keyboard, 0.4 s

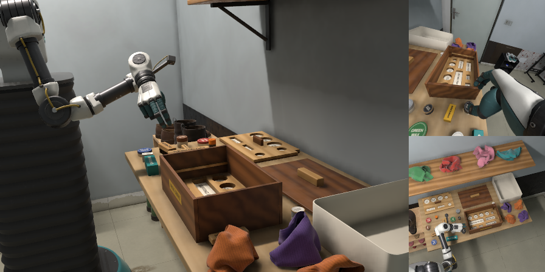R -131 288 1202, 37 92 -11, -1 -11 -99, 47, tips 15 18 124, 24 80 125, 6 80 125, -10 41 65, -21 39 58. Base. Camera 476, -2 27 96, 100 6 0

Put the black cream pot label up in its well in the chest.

> a2 f30 s14 k1 e8 l1 z9
